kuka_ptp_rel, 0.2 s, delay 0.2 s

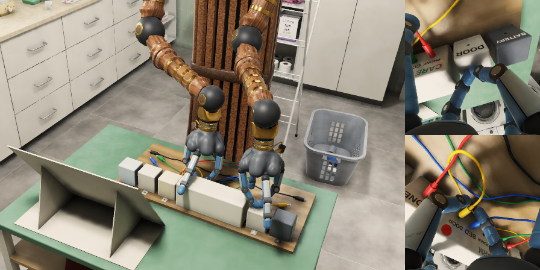R joints 11 23 -66 74 11 -79 -28, 596 63 909, 19 -3 -98, 16 99 0, 16, tips 0 -18 179, 146 0 157, 0 18 179, -147 0 157. L joints -45 27 70 79 -25 -76 -91, 706 277 955, 20 8 -98, -36 93 1, 0, tips 0 6 178, 116 0 177, -1 -6 178, -116 0 177. Torso joints 695. Camera 1743 361 1854, -81 -21 -55, -28 96 5

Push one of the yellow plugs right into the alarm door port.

R: PTP_REL {A1 -0.51, A2 0.06, A3 -0.21, A4 -0.49, A5 -0.72, A6 0.48, A7 0.46}
